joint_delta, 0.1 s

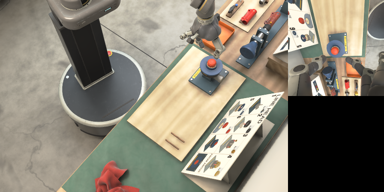R joints -79 92 -109 96 54 125 114, 589 327 229, 18 8 -98, -97 -12 -19, 59, tips 0 -42 176, 30 124 157, 0 41 178, -30 124 157. Torso joints 891. Camera 1171 -296 1477, -40 20 -89, 55 84 -5

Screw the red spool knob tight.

R456503485588548460431501t500500500i500500500m500501500r500500500
